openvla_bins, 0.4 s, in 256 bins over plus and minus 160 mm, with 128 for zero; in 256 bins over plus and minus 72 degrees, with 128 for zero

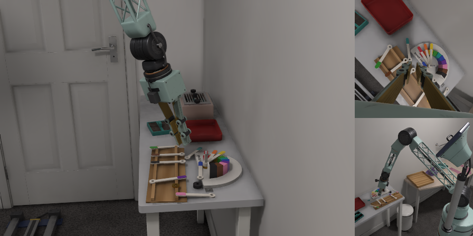R 17 68 1394, 31 85 42, 70 9 -71, 18. Base. Camera 649, -2 -94 -35

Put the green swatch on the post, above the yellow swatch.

112 126 165 113 133 153 25 128 128 128
